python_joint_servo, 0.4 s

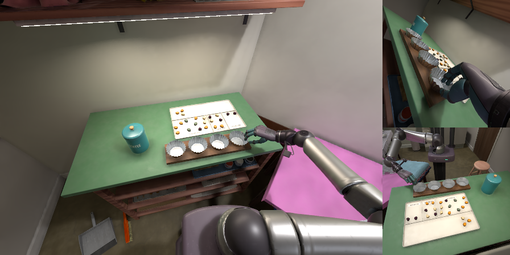R joints 94 82 78 94 -15 55 -88, 479 -188 66, 27 38 -88, 51 72 47, 15, tips 15 32 124, 24 62 125, 7 62 125, -10 40 66, -21 39 60. Torso joints 647. Base. Camera 20 147 692, 67 -3 -74, -5 -100 0
arm.servo_j([1.642, 1.429, 1.361, 1.637, -0.254, 0.959, -1.536])
arm.gripper.move(0.015)
arm.move_thumb(0.015, 0.032, 0.124)
arm.move_index(0.024, 0.062, 0.125)
arm.move_middle(0.007, 0.062, 0.125)
arm.move_ring(-0.010, 0.040, 0.066)
arm.move_little(-0.021, 0.039, 0.060)
torso.move(0.647)
base.move(0.000, 0.000, 0.000)

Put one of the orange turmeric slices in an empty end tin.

arm.servo_j([1.648, 1.296, 1.420, 1.635, -0.217, 1.007, -1.447])
arm.gripper.move(0.016)
arm.move_middle(0.006, 0.062, 0.125)
arm.move_little(-0.021, 0.039, 0.059)
